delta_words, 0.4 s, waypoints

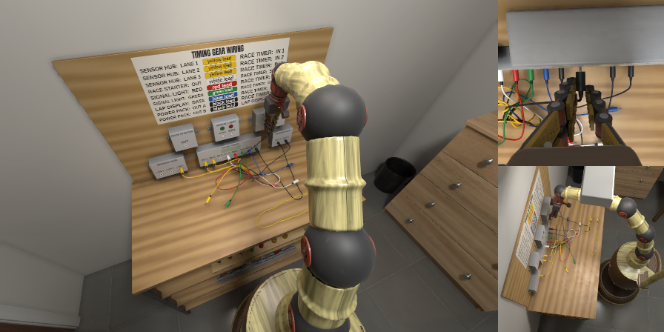R 99 572 751, -8 98 20, 93 0 38, 12. Base. Head -22 48. Camera 778, 0 74 67, 100 0 0

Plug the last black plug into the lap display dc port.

R left 2 up 3 away 7 tipaway 0 close 12 B500500500 E501500
